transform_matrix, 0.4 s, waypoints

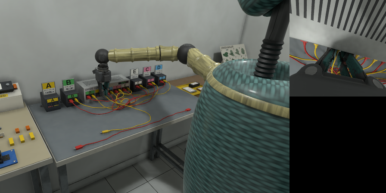R 818 -433 54, -1 0 -100, -49 -87 1, 11. Base. Camera 113 577 598, 36 -84 -41, -91 -42 6
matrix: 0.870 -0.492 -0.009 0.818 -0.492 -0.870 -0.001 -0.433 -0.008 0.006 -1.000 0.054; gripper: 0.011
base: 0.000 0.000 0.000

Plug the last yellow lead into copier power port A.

matrix: 0.870 -0.493 -0.009 0.819 -0.493 -0.870 -0.001 -0.433 -0.008 0.006 -1.000 0.053; gripper: 0.026
base: 0.000 0.000 -0.001
